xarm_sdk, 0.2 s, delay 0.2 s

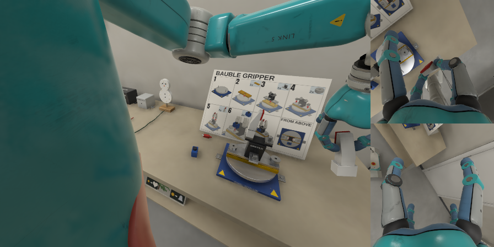R 329 -370 432, 57 50 -66, 73 -67 13, 126, tips 0 -73 123, 72 0 123, 0 72 123, -72 0 123. L 470 74 206, 31 -13 -94, 65 -70 31, 11, tips 0 13 121, 80 0 120, 0 -12 122, -79 0 121. Base. Head 60 33. Camera 121 77 370, 42 72 -54, 86 -51 0
right.set_servo_cartesian([329.4, -369.7, 431.5, 168.9, -47.9, 56.1])
right.set_gripper_position(850)
right.move_thumb(0.0, -72.6, 123.2)
right.move_index(72.4, 0.0, 123.3)
right.move_middle(0.0, 72.4, 123.3)
right.move_ring(-72.4, 0.0, 123.3)
left.set_servo_cartesian([470.0, 73.6, 205.8, 162.0, -7.6, 45.2])
left.set_gripper_position(74)
left.move_thumb(0.0, 12.6, 121.1)
left.move_index(80.4, 0.0, 119.7)
left.move_middle(0.0, -11.7, 122.4)
left.move_ring(-78.9, 0.0, 120.8)
base.move(0.0, 0.0, 0.0)
head.move(59.6, 32.9)

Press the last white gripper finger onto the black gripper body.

right.set_servo_cartesian([329.3, -369.8, 431.5, 168.8, -47.9, 56.1])
right.move_ring(-72.3, 0.0, 123.3)
left.set_servo_cartesian([458.7, 125.5, 253.8, 163.4, 1.1, 79.7])
left.set_gripper_position(0)
left.move_thumb(0.0, -14.4, 100.1)
left.move_index(75.7, 0.0, 122.1)
left.move_middle(0.0, 27.2, 83.8)
left.move_ring(-76.5, 0.0, 121.5)
head.move(59.5, 32.9)
